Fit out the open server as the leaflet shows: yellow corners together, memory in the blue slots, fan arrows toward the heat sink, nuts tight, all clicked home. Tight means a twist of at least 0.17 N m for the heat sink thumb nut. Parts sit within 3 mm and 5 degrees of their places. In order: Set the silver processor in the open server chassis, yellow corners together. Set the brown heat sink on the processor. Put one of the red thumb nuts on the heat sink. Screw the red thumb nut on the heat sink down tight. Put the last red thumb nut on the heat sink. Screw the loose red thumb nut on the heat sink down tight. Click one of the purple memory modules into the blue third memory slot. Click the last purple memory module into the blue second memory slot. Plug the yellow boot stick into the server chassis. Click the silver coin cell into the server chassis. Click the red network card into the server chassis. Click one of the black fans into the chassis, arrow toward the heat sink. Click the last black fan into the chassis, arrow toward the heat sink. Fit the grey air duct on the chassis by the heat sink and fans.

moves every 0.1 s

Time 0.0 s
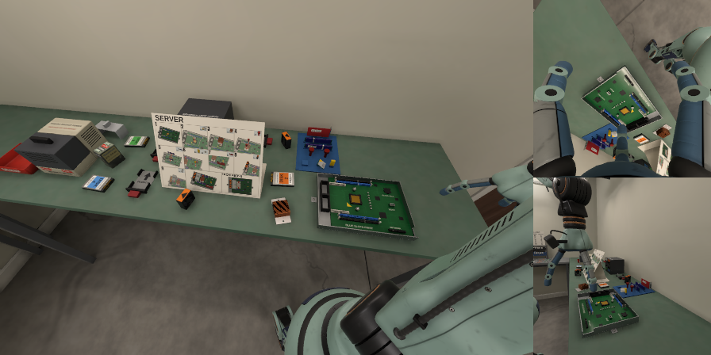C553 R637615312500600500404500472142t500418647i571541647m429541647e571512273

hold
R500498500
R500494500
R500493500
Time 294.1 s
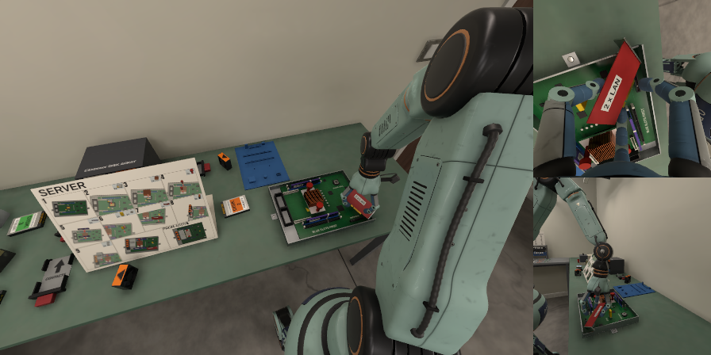C553 R582658341510598484449491414053t500465647i530517646m470517646e561525304

hold
hold
hold
R499500500t500505499i495497499m505497499
R498500500t500509497i490495497m510495497
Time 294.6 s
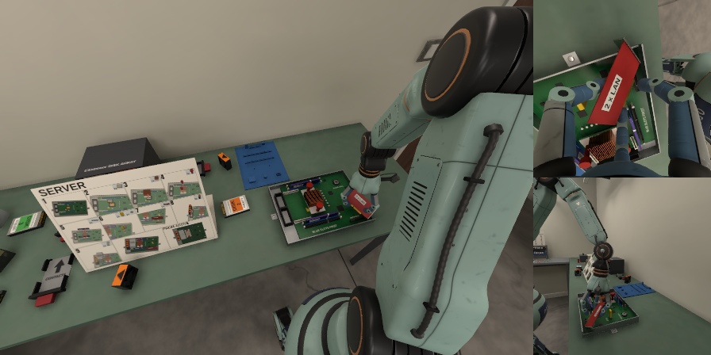C553 R582658341510598484449491414048t500467647i528516646m472516646e560525304

R498500500t500512496i486492495m514492495
R498500500i489494496m511494496
Rt500507499i492495498m508495498
Rt500501501i499499501m501499501
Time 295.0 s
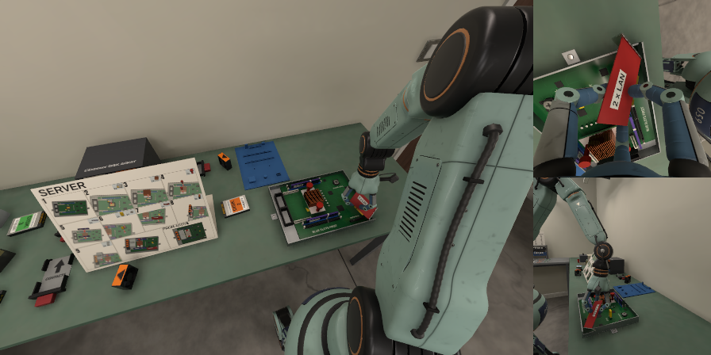C553 R581658341510598484449491414022t500478643i516509642m485509642e560525304

Rt500491504i511506505m489506505
Rt500489503i513508505m487507505
Rt500492502i510506503m490506503
Rt500498500i504502501m496502501
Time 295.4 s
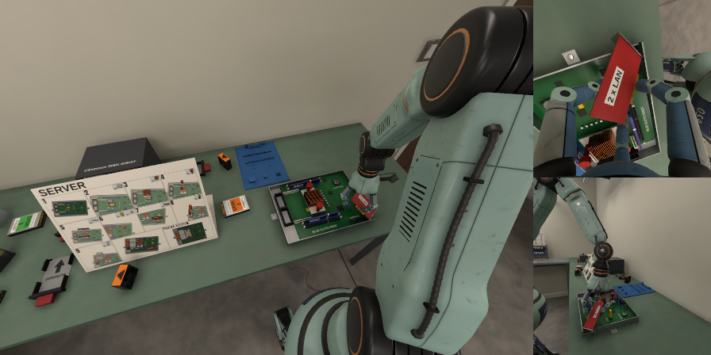C553 R582658341510598484449491414046t500468647i527516647m473515647e560525304

hold
hold
R500500500499500500500
R500499500497501500500
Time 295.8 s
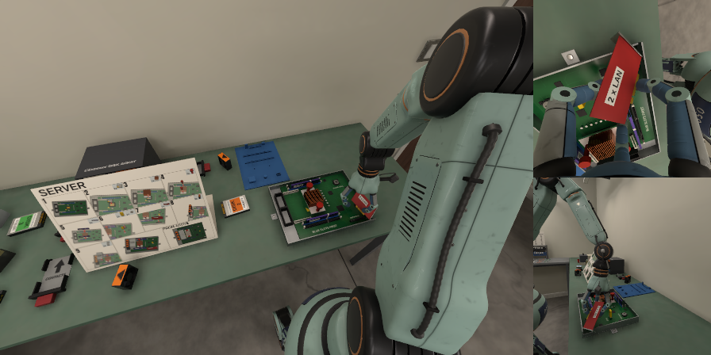C553 R582657341510598482449490415046t500469646i527515647m473515647e560525304

R500498501494502501500
R499498501491502501500
R499498502489503501500
R500498502489503501500
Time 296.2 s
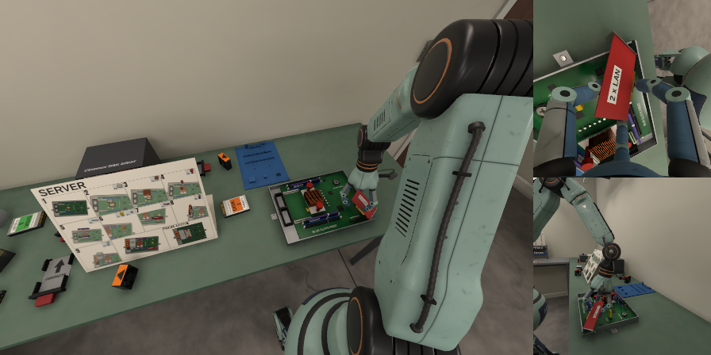C553 R581656342508595469446478419046t500469646i527515647m473515647e561529308

R500498502488503501500
R500498501487503502500
R499498502487504502500
R500498503487504501500
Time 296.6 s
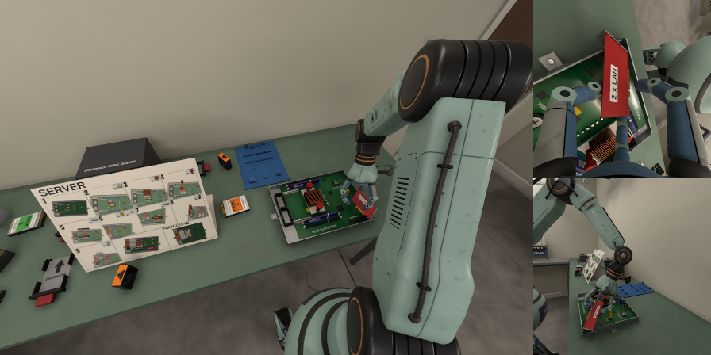C553 R581655342503587451443462428046t500469646i527515647m473515647e562535315

R500498502486503501500
R500499502486503501500
R500499503487503502500
R500499503487503502500
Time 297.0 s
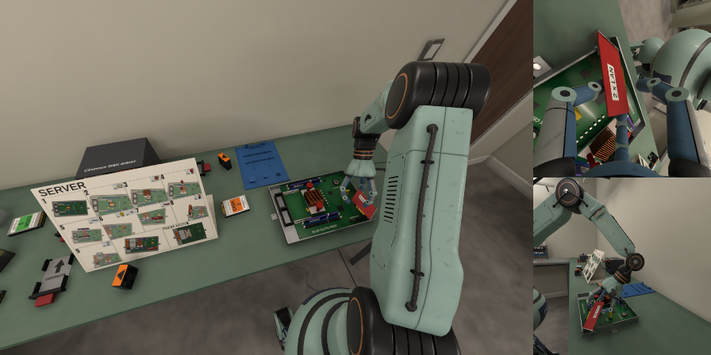C553 R581654343499576435441447439046t500469646i527515647m473515647e565545323

R500500503488503501500
R500500503490503501500
R500500501494502501500
R500500500497501500500
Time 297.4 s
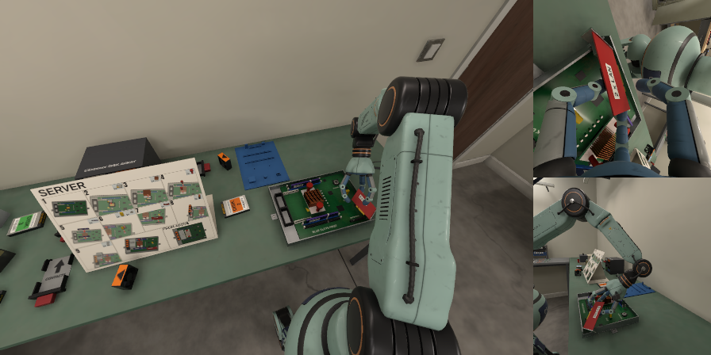C553 R581654343496567426439439449046t500469646i527515647m473515647e566553328

hold
hold
hold
R501501501t500505500i495498500m505498500
R502502501
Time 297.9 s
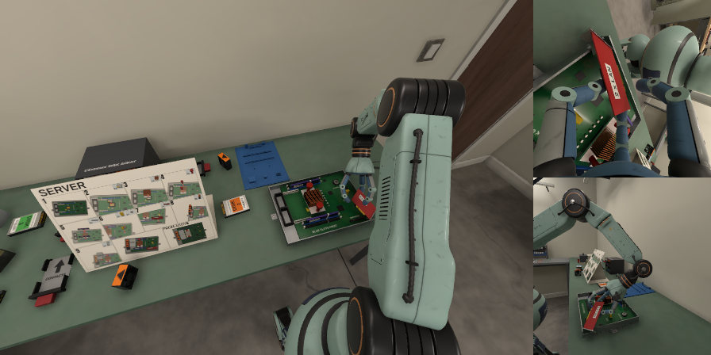C553 R581654343496567426439439449045t500470646i527515647m474515647e566553328

R502502501t500505500i495498500m505498500
R502502502t500505500i496497500m505497500
R502502502t500505500i496497500m505497500
R502502501t500505500i496497500m505497500
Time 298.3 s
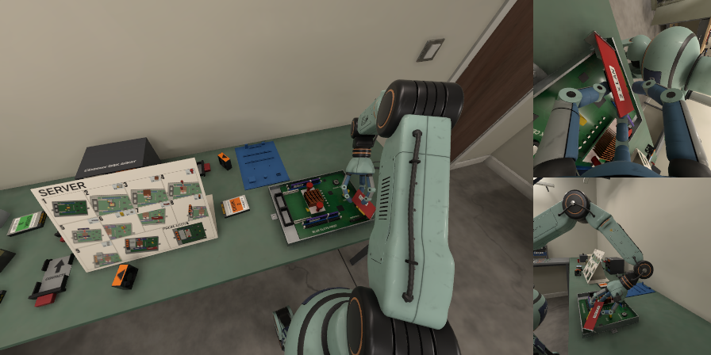C553 R582655344496567426439439449031t500476647i521512647m480512647e567554329

R502502501t500505500i495497500m505497500
R502502502t500505500i495497500m505497500
R502502502t500505500i495497500m505497500
R502502501t500505500i495497500m505497500
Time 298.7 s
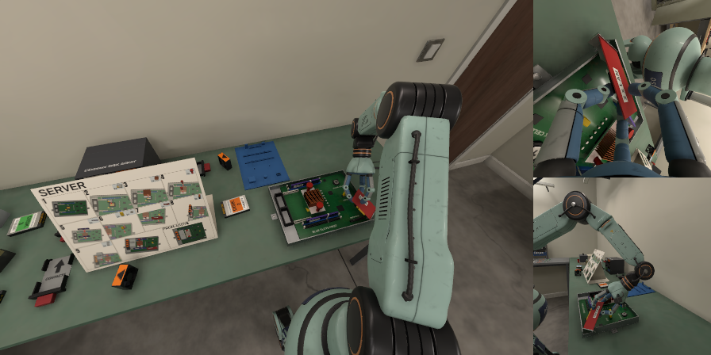C553 R582656345496567426439439449019t500482647i516509647m485509647e568556329

R502502501t500505500i495497500m505497500
R502501502t500505500i495497500m505497500
R501501501t500500499i499500500m505497500
Rt500499499m505497499
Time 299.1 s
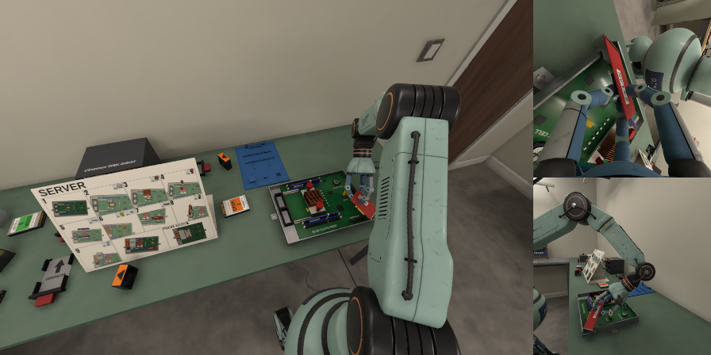C553 R583656345496567426439439449010t500486647i512508648m491505647e568556330

Rm505497500
Rt500506498i492494496m505497497
Rt500510496i487492493m510494493
hold
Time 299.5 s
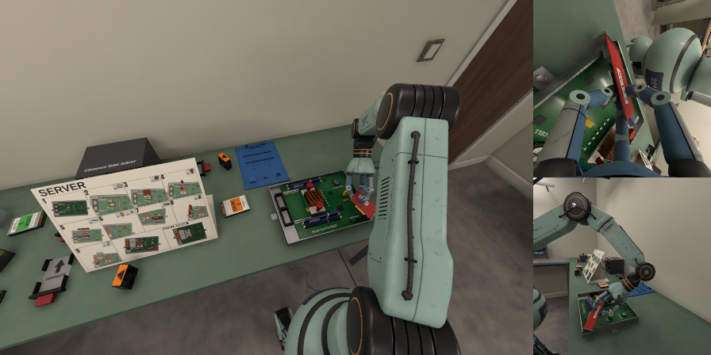C553 R583656345496567426439439449005t500487646i511506647m494502646e568556330

Rt500510496i485492491m512495492
Rt500515492i478488485m518492487
Rt500517491i476486483m520490485
Ri475485481m520490484
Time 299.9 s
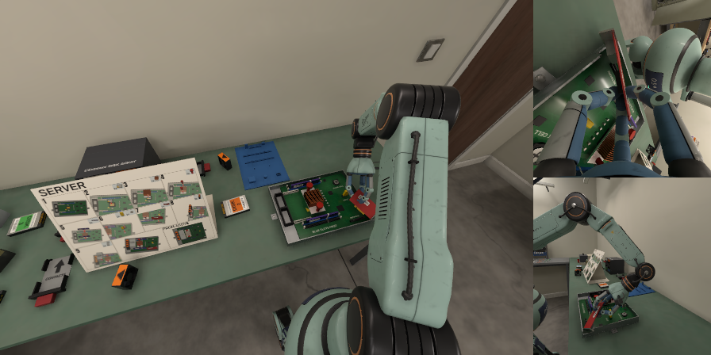C553 R583656345496567426439439449002t500490645i509507646m496502645e568556330

Rt500517490i475484481m520490484
Ri475484480m521490484
Rt500517490i475483480
Ri474483479m521491484
Rt500518489i474482478m522491484
Ri473482477m522491483
Rt500519488m523491483
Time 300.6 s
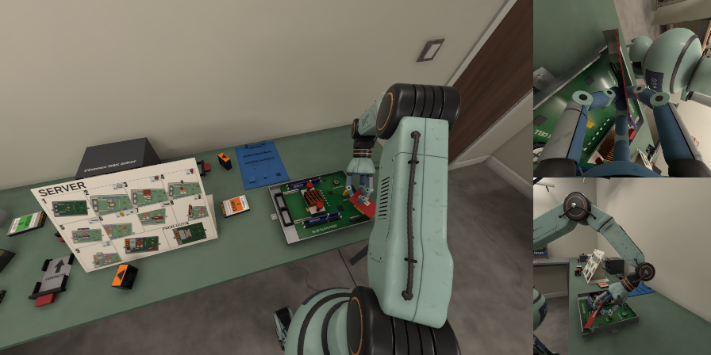C553 R583656345496567426439439449000t500491645i509507646m496501644e568556330

R500499500i472481476m524491482
R500496501t500520488i471481475
R499492501t500520487i471480474m524491481
R498488502i470480473m525491481
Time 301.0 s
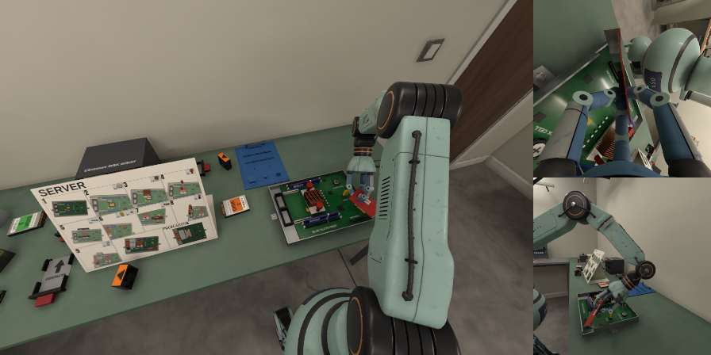C553 R583654346496567426439439449000t500491644i509507646m497501644e568556329

R497485503
R496482503
R496480503
R496480503i470479473m525492482
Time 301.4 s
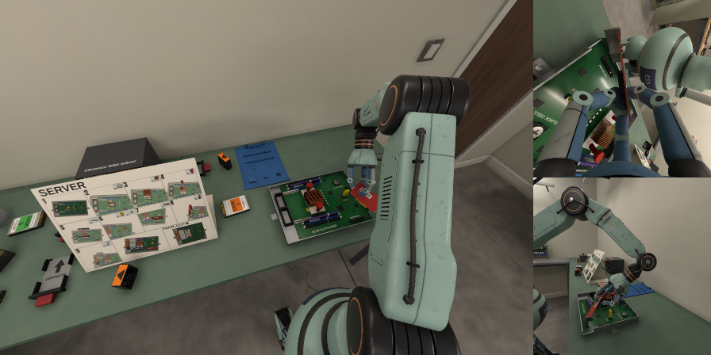C553 R581646347496567426439440449000t500491644i509507646m497501644e566552327

R496483503
R498490502
hold
R500500500
Rt500520487i470478472m525494482
